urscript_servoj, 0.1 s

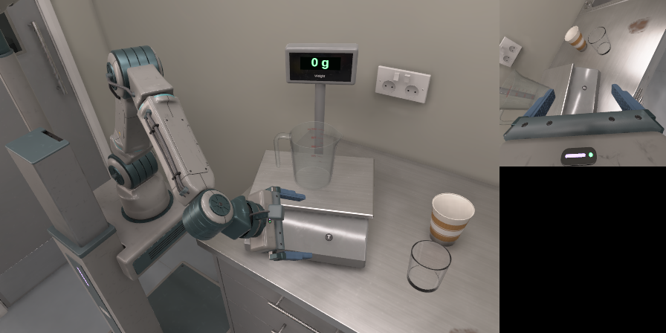R joints 92 24 -20 99 69 71 103, 71 -562 195, 73 -38 -57, -68 -53 -51, 110. Torso joints 497. Camera -380 -840 778, 59 52 -62, 60 -79 -9
servoj([1.6128, 0.4135, -0.3431, 1.7223, 1.2075, 1.2385, 1.8013])
rq_move(0)
set_torso([0.497])

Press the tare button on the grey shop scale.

halt
